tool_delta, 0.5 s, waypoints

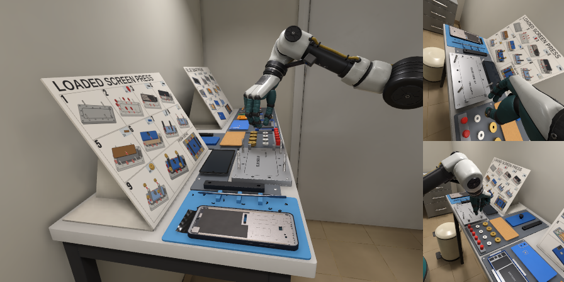R 141 156 640, -1 100 1, -84 0 -54, 18, tips 15 30 124, 23 64 125, 6 63 126, -10 40 67, -21 39 60. Base. Camera 240, -2 31 95, 100 6 0

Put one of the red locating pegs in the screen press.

R478451508500500565501t500500500i500500500m500500500r500500500l500500500 B500500500
